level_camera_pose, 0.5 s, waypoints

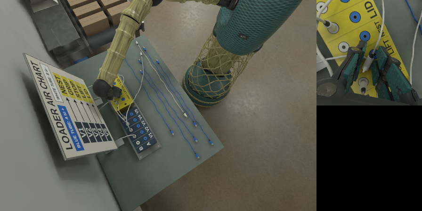R -216 898 406, 7 94 33, 98 0 -21, 22. Base. Camera 1809, 4 94 34, 100 -4 0
R446725351507594533598500479022 B500500500

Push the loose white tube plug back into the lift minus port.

R446725352507594533598500479000
